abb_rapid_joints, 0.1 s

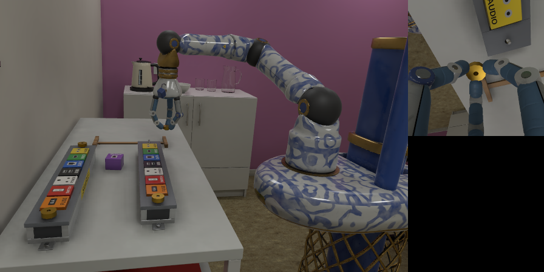R joints 86 68 95 102 112 -90 -113, 434 -249 961, 0 -1 -100, 63 -78 0, 21, tips 0 -18 146, 16 9 147, -16 9 146. Torso joints 510. Base. Camera 601 731 1214, -28 -92 -28, -96 27 6
MoveAbsJ [86.4,67.7,94.6,102.1,112.4,-90.0,-112.6], vmax, fine, tool0;
g_MoveTo 20.6;
Set_thumb [0.0,-18.1,146.1];
Set_index [16.1,9.2,146.5];
Set_middle [-15.9,9.0,146.3];
Set_torso [510.1];
Set_base [0.0,0.0,0.0];

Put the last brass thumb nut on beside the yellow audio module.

MoveAbsJ [82.2,70.0,95.1,98.4,109.9,-92.2,-134.4], vmax, fine, tool0;
g_MoveTo 5.9;
Set_thumb [0.0,-12.7,143.8];
Set_index [9.4,5.2,143.8];
Set_middle [-8.8,4.2,143.0];
